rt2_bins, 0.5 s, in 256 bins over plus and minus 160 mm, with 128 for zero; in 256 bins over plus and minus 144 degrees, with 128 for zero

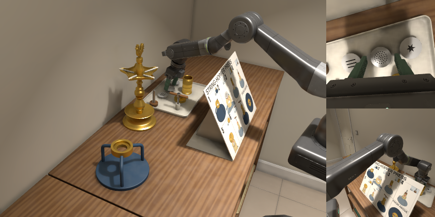R 842 -34 855, 24 3 -97, 9 -100 -1, 63. Base. Camera 6 1057 1596, 53 -66 -54, -76 -65 4

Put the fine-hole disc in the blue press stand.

0 128 128 121 128 128 128 109 128 128 128
